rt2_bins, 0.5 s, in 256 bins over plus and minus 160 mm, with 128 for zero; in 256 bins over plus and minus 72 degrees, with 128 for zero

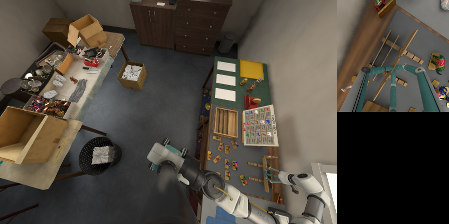R 312 -748 87, 0 0 -100, -30 95 0, 3, tips 0 -5 199, 7 6 199, -7 6 199. Base. Head 30 69. Camera 37 14 1133, 31 19 -93, 50 -87 -1

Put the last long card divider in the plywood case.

0 128 131 140 128 128 128 255 128 128 128 128 128 128 128 128 128 128 128 128 128 128
